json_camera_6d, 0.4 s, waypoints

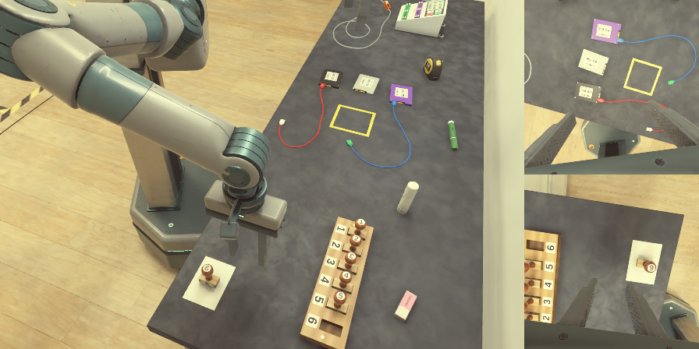R -27 152 733, 0 68 73, -93 -27 25, 50. L 256 -448 1054, -1 67 74, 6 74 -67, 128. Base. Camera 755, 1 -67 -74
{"right": {"position": [-0.027, 0.152, 0.733], "rotation": [-0.369, 0.682, -0.631, -0.929, -0.270, 0.252], "gripper": 0.050}, "left": {"position": [0.256, -0.448, 1.054], "rotation": [0.998, -0.038, 0.048, 0.060, 0.741, -0.669], "gripper": 0.128}, "base": [0.000, 0.000, 0.000]}

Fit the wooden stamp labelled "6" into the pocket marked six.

{"right": {"position": [-0.109, 0.169, 0.743], "rotation": [-0.369, 0.685, -0.628, -0.929, -0.278, 0.243], "gripper": 0.050}, "left": {"position": [0.256, -0.448, 1.054], "rotation": [0.998, -0.039, 0.047, 0.060, 0.741, -0.669], "gripper": 0.128}, "base": [0.000, 0.000, 0.000]}
